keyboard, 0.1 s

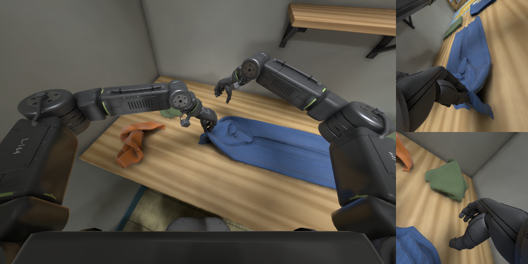R 111 380 491, 0 100 0, -65 0 76, 45, tips 11 10 105, 19 69 105, 3 68 105, -11 69 102, -23 71 92. L 39 420 335, 0 100 0, -98 0 -18, 0, tips 12 -33 106, 18 -45 106, 3 -45 106, -11 -39 103, -24 -40 92. Base. Head 0 52. Camera 519, 0 79 61, 100 0 0

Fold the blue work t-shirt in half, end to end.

R> a6 f5 w3 L> a4 f11 w1
